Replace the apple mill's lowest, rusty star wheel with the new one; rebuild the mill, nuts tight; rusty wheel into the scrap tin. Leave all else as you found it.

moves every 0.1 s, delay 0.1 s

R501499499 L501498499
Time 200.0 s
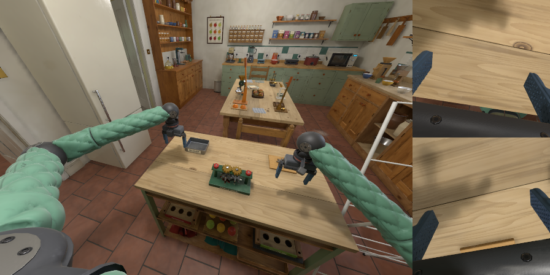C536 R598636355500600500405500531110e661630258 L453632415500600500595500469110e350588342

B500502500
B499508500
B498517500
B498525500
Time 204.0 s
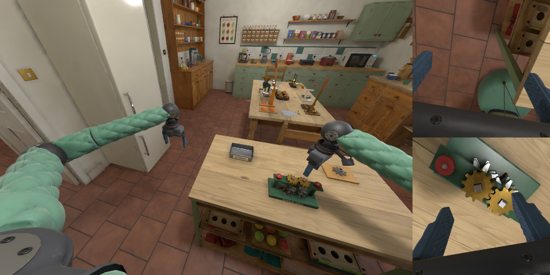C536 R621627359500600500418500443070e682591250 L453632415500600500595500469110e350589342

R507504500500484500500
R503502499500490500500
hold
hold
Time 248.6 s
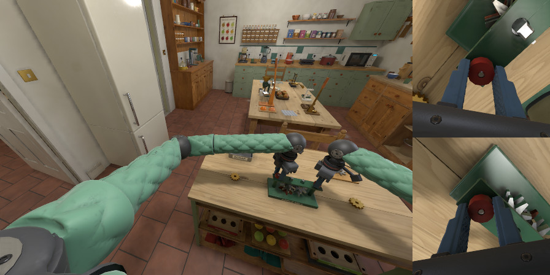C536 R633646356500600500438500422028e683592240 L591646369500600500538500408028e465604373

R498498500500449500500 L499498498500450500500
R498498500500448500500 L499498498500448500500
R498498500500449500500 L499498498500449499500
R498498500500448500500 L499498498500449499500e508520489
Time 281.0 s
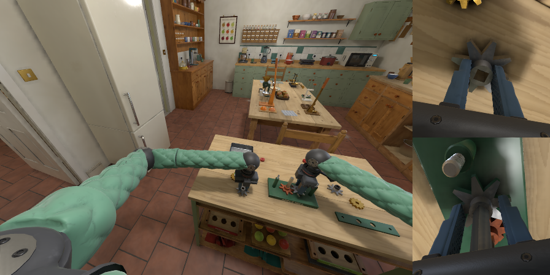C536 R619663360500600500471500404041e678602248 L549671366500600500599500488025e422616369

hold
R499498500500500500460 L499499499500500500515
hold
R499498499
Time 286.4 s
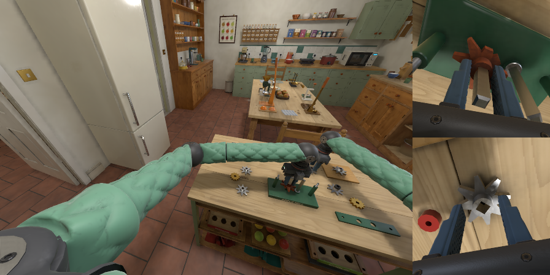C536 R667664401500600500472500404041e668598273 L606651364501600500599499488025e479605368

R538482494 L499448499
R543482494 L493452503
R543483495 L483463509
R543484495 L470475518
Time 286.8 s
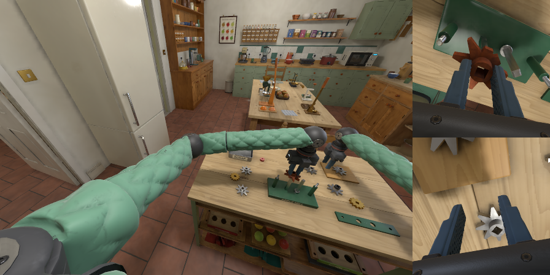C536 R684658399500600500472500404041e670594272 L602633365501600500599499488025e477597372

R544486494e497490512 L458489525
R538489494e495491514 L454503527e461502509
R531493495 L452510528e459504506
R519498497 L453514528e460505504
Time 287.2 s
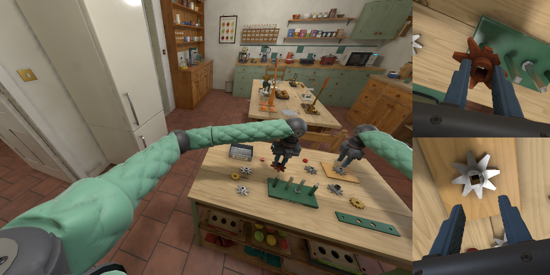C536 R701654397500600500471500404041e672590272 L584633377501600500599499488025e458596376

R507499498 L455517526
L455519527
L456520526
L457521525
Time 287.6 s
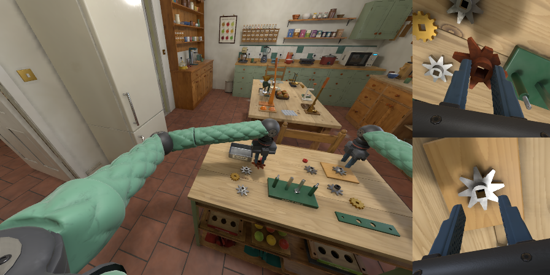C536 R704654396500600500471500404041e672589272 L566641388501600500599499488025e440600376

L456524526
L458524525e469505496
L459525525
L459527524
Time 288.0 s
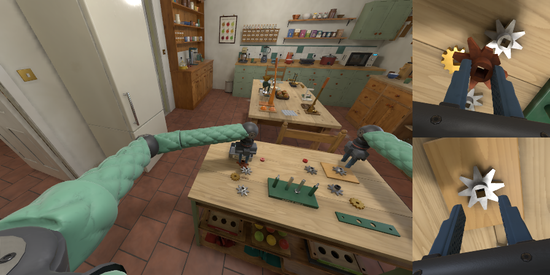C536 R704654396500600500471500404041e672589272 L548653400501600500599499488025e423602374

L460530523
L467529519
L477526512
L486519507
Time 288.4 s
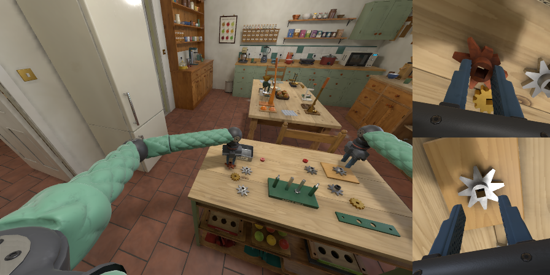C536 R704654396500600500471500404041e672589272 L534666408501600500599499488025e413606370

L494512503
L499504500
L500500499
hold
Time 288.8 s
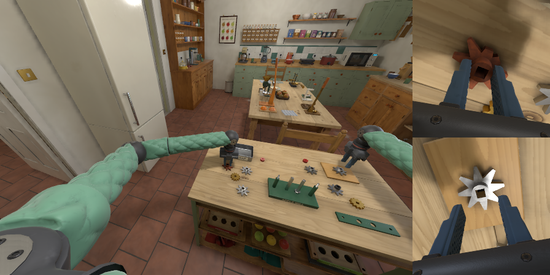C536 R704654396500600500471500404041e672590273 L533669409501600500599499488025e412608370

hold
R499509500
R500521500
R499526499
R498523499
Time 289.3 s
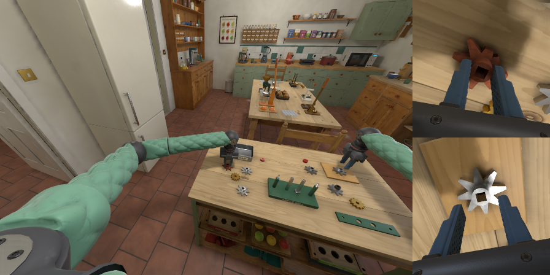C536 R705661397500600500471500404041e671593274 L533669409500600500599499488025e412608370

R498513499
hold
hold
hold
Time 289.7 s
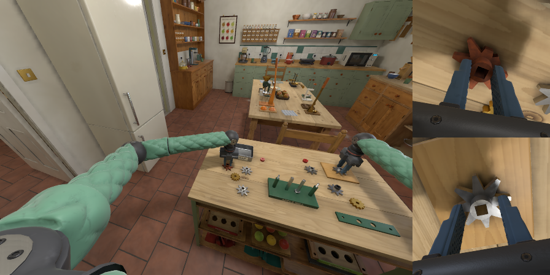C536 R704666396500600500471500404041e670594274 L533669409501600500599499488025e412608370

L499498499
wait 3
R499497499500500500460 L499499499500500500515
hold
hold
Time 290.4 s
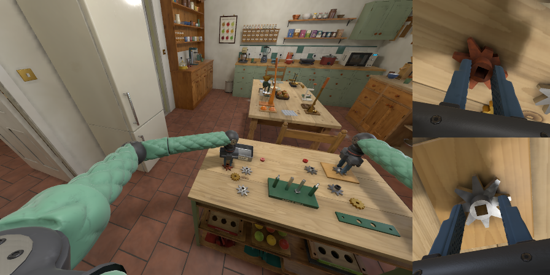C536 R704666396500600500471500404028e670594274 L533669409500600500599500488025e412608370

hold
R498498499 L499498500
R492489497 L499495499
R484477495 L500490498
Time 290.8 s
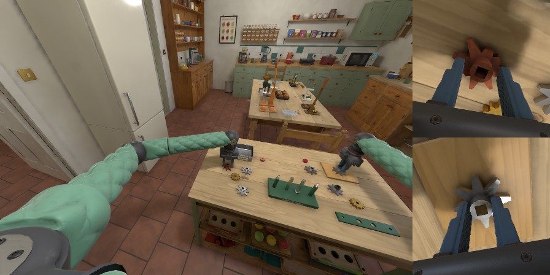C536 R704666396500600500471500404025e670594273 L533669409500600500599500488040e412608370

R472468491 L503487488
R460466486 L507485475
R453470483 L511487462
R451473483 L514489455
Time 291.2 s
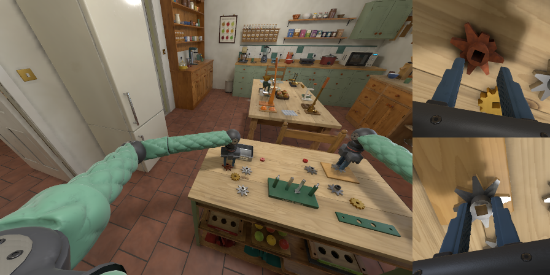C536 R691654392501600500471500404025e676592263 L535664402501600500599499488040e412608370

R448476483e504498492 L516492451e516506501
R448478483e503498494 L517493452
R448480483e501500496 L516494452
R446481483 L516495451
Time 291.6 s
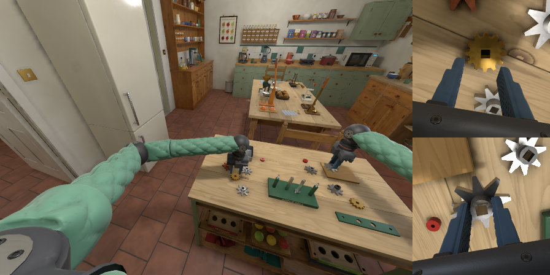C536 R670645385501600500471500404025e679590257 L543661382500600500599500488040e417610370

R446481482 L513498458
R446482482 L509502468
R446484483 L505502482
R445486482
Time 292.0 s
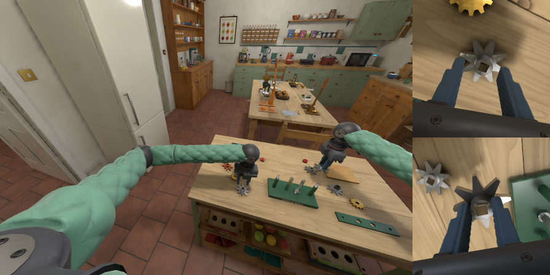C536 R647638378501600500471500404025e679591255 L548662366500600500599500488040e422614369

R446488482e496504508
R445489482e495504511
R445490482e493508513
R445493482e492509514
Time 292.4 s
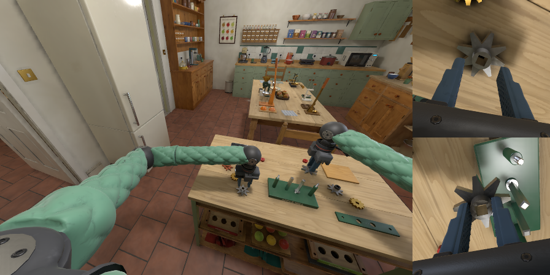C536 R624634370501600500471500404025e679592257 L548662366500600500599500488040e422614369

R454500485
R465506489
R480506494
hold
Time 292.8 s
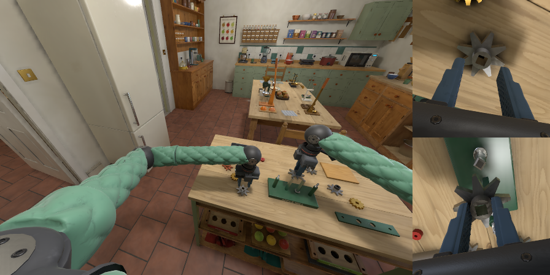C536 R607636364500600500472500404025e677596260 L549662366500600500599500488040e423614369

hold
hold
R499502499
R499506499
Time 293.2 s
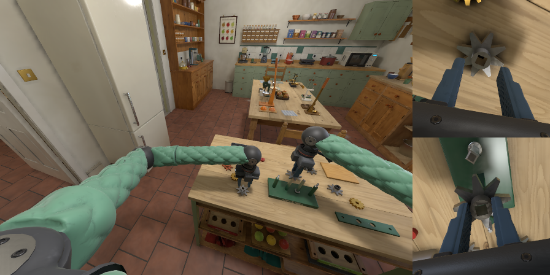C536 R607637364500600500471500404025e676596260 L549662366500600500599500488040e422614369

R499509499
R499510499
R499506499
hold
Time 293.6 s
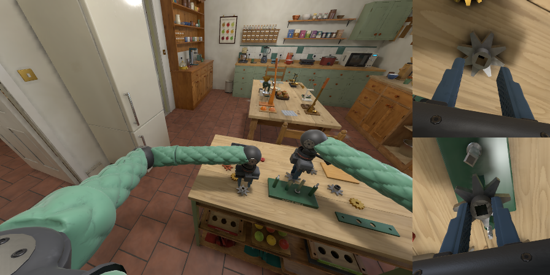C536 R607641364500600499471500404025e676598259 L549662366500600500599500488040e422614369

hold
R498512499
R498528499
R499541499
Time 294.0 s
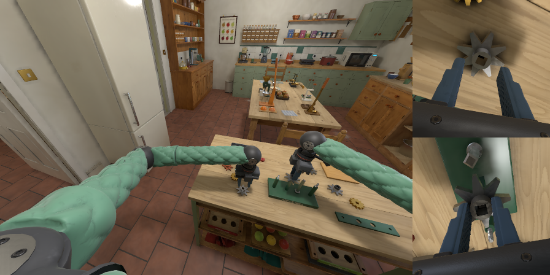C536 R607645364500600500471500404025e676600259 L549662366500600500599500488040e423614369

R499543500
R499536499
R499522499
R499509499
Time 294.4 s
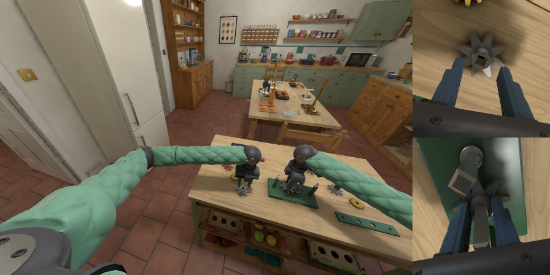C536 R607662364500600499472499404025e674606257 L549662366500600500599500488040e422614369

hold
hold
hold
R499499499500500500515
hold
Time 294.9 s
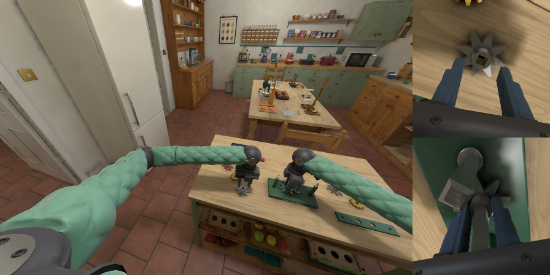C536 R607664364500600500471500404025e674607257 L549662366500600500599500488040e423614369

hold
hold
R499494500
R499485500
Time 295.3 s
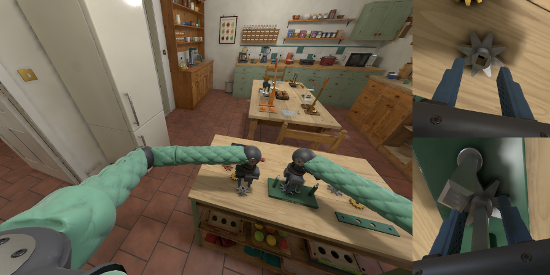C536 R607664364500600500472500404040e674606257 L549662366500600500599500488040e423614369

R499474499e502491506
R498465499e503487507
R498459499
R498457500
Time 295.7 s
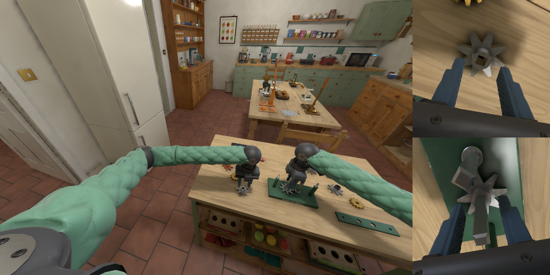C536 R607652364500600500471500404040e675601258 L549662366500600500599500488040e422614369

R503457502
R509458506
R520466513
R531482520
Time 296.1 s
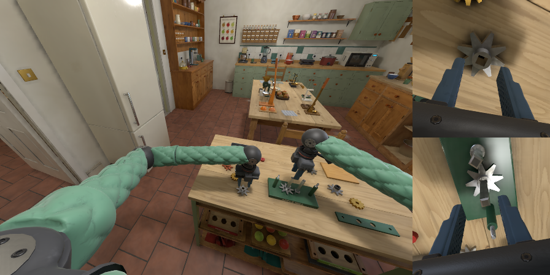C536 R610635366500600500472500404040e677594260 L549662366500600500599500488040e423614369

R539496525
R540507526
R539514526
R538517525
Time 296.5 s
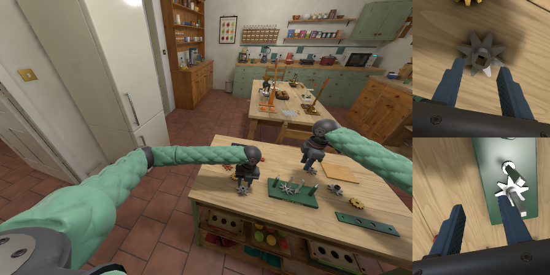C536 R627635377500600499471499404040e676593262 L549662366500600500599500488040e422614369

R537519524e494502512
R537522524
R536523523
R536525522
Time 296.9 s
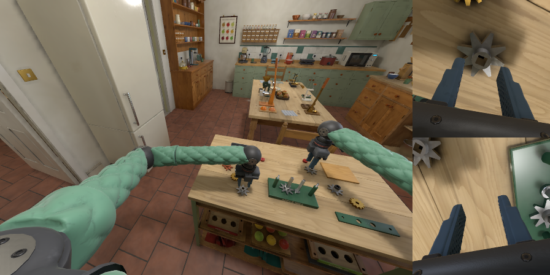C536 R643644388500600499472499404040e674594266 L548662366500600500599500488040e422614369

R535526523
R534527522
R529526519
R522522514
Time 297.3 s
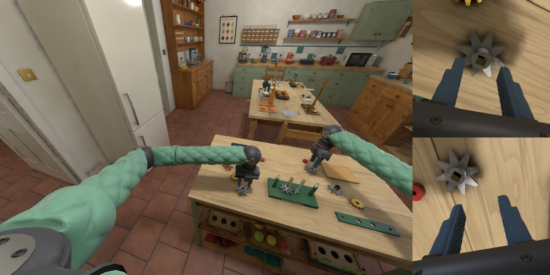C536 R659656398499600499471499404040e670597272 L548662365500600500599500488040e422614369

R514515508
R504506503
hold
R498498499
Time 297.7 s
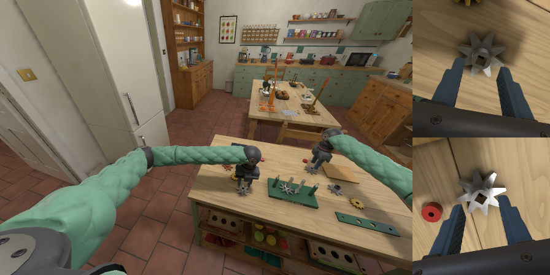C536 R664662401500600500472500404040e669598274 L548662365500600500599500488040e422614369

hold
R499503499
R498512500
R498518500
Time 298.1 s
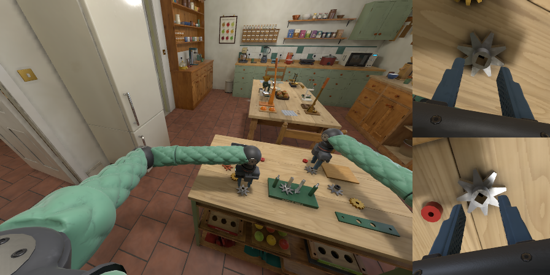C536 R664663401500600500471500404040e668600274 L548662365500600500599500488040e422614369

R498519500
R499513499
R499505499
hold
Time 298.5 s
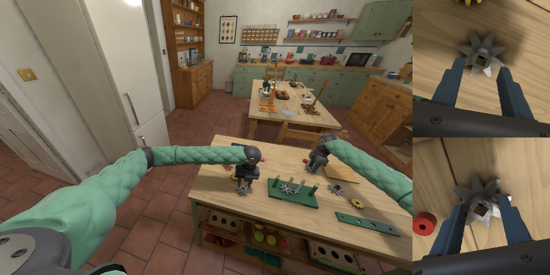C536 R664671401500600500471500404040e667602274 L548662365500600500599500488040e422614369

hold
R498498499500500500460
hold
hold
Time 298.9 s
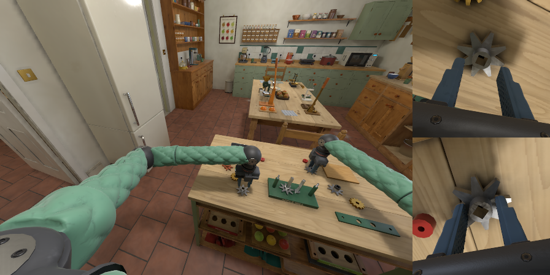C536 R664671401500600500471500404026e667602274 L548662365500600500599500488040e422614369

hold
R499496499
R497486498e498496506
R494474495501500500500e502492504
R487463488e506489497
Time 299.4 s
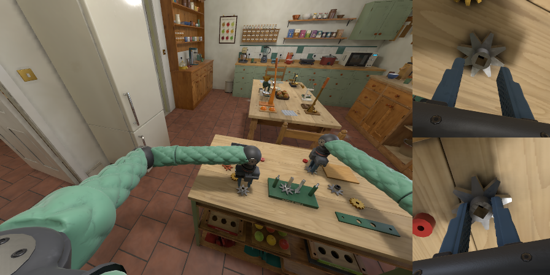C536 R663667400500600500471500404026e669600272 L548661365500600500599500488040e422614369

R480459481
R474460477
R471465474
R468469472
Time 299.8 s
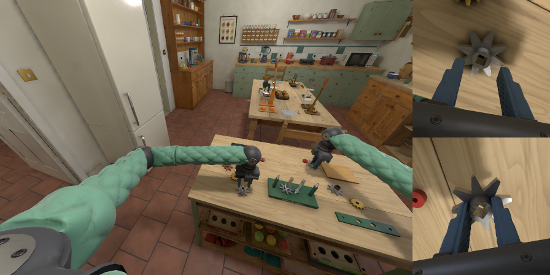C536 R653650391500600501471501404026e674595265 L548662365500600500599500488040e422614369

R467472470
R466474469
R465476469
R464479468e505496491
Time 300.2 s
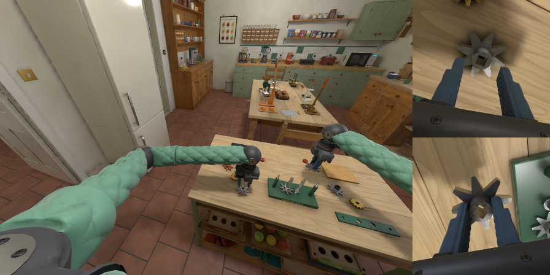C536 R641641380500600501471501404026e678593257 L548662366500600500599500488040e422614369

R463482467
R463486466
R464491468
R472500475
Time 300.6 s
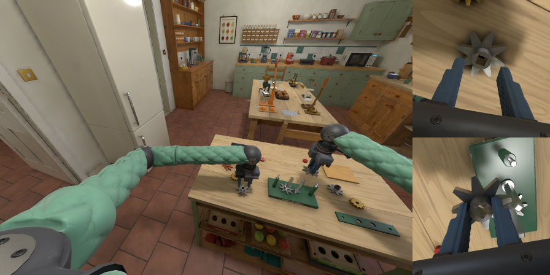C536 R625635366500600501472501404026e681592252 L548661366500600500599500488040e422614369

R481507483
R489507491
hold
hold
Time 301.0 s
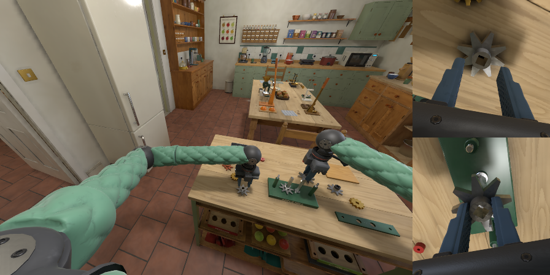C536 R619637360500600500472500404026e681593250 L549661366500600500599500488040e422614369

hold
R499501499
R499505500
R499509500
